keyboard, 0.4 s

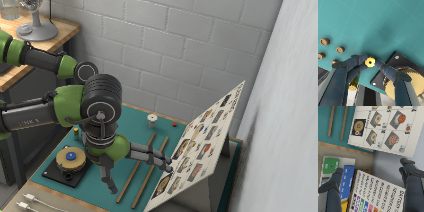R 23 620 512, 62 78 5, 78 -62 5, 126, tips 0 -75 146, 12 74 147, -12 74 147. L -147 837 819, 0 100 0, 12 0 -99, 14, tips 0 16 145, 12 -16 147, -12 -14 147. Camera 854, 7 62 78, 99 -11 0

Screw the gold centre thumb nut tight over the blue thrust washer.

L> a1 r42 s5 x14
